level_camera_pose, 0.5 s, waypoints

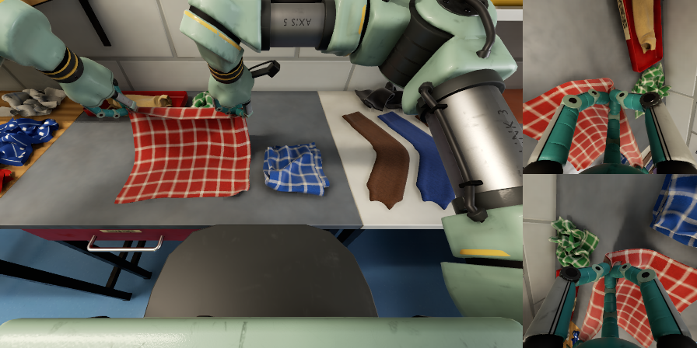R -60 287 439, 0 86 50, -21 49 -84, 0, tips 0 -8 144, 3 6 143, -7 5 144. L -348 288 441, 0 86 50, -19 -49 85, 1, tips 0 8 142, 3 -7 141, -9 3 141. Base. Head 0 52. Camera 1207, 0 79 62, 100 0 0
R485572360500586550479549416000t500500500i500500500m500500500 L413572360500586550481451585001t500500500i500500500m500500500 B500500500 E500500

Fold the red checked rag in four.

R485574368501586550479549416023t500522485i477483478m527483476 L413574368500586550481451585017t500483489i480516480m527507481
